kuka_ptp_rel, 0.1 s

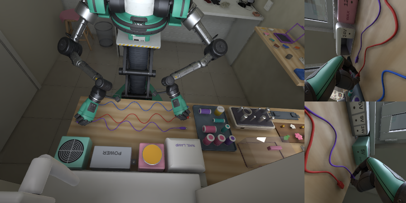R joints 43 34 -54 96 -7 -87 29, 566 -253 36, 4 -67 -74, 100 6 0, 0, tips 15 36 123, 16 57 125, 7 44 67, -10 40 60, -21 40 54. L joints 57 50 -79 109 6 -91 48, 504 281 28, 2 67 -74, -100 3 0, 0, tips 15 -37 123, 16 -57 125, 6 -44 67, -10 -40 59, -21 -39 54. Torso joints 229. Base. Camera 934 36 730, -59 7 -80, 0 100 9

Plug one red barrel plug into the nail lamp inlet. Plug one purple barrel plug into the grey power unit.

R: PTP_REL {A1 0.22, A2 0.72, A3 -0.14, A4 1.75, A5 1.11, A6 1.92, A7 -2.11}
R: SET_ring({ring_x 0.1, ring_y 0.4, ring_z -1.1})
R: SET_little({little_x -0.4, little_y 0.8, little_z -1.3})
L: PTP_REL {A1 0.37, A2 1.92, A3 0.01, A4 1.94, A5 0.21, A6 3.08, A7 -2.18}
